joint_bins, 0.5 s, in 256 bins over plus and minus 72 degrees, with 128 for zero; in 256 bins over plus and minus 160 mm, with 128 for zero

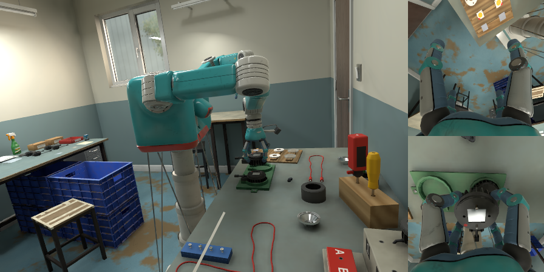R joints 90 32 -96 113 -96 68 61, 341 -66 109, 0 -2 -100, -80 -61 1, 69, tips 0 -40 123, 42 0 123, 0 43 123, -41 0 123. L joints 78 104 -62 128 -68 91 -47, 314 395 319, -1 0 -100, 0 -100 0, 126, tips 0 73 123, 73 0 123, 0 -73 123, -73 0 123. Torso joints 512. Base. Camera 366 -1066 453, -22 95 -23, 97 20 -13

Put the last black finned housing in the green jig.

127 94 132 95 130 131 131 111 128 128 128 128 128 128 128 128 128 128 128 128 128 128 128 128 128 128 128 255 128 128 128 128 128 128 128 128 128 128 128 128 128 128 128 128
